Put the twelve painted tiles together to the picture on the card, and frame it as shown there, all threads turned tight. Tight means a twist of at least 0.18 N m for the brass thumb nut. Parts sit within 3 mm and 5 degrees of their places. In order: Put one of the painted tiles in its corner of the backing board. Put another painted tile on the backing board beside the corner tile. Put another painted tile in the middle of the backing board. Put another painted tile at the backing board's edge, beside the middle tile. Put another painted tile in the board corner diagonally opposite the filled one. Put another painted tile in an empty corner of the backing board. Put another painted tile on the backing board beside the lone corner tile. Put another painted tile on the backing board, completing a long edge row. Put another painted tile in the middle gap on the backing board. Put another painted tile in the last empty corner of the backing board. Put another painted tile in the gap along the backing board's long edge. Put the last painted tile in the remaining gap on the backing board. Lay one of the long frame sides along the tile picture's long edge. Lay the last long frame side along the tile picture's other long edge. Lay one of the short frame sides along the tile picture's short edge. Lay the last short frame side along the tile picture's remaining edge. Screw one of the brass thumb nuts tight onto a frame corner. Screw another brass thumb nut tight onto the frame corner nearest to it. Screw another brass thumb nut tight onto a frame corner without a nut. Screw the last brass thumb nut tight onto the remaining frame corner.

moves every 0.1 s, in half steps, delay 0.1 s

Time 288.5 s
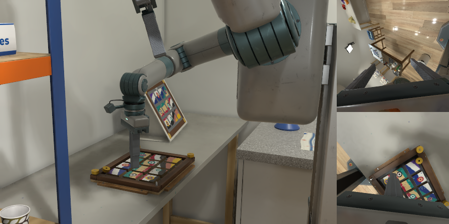C513 R474617563500600500457500590000e514535636 L493505443523564426519571567128e492411426

R487498506502512506532
R468500517506526511500
R439502533507546521500
R414502546510564530500
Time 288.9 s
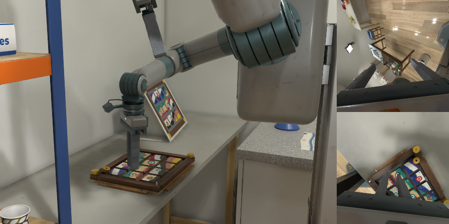C513 R471617564497600502464497593032e514535636 L493505443523564426519571567128e492411426

R402504554508572537500
R404504553506572538500
R422504543503560533500
R441504532500544525500
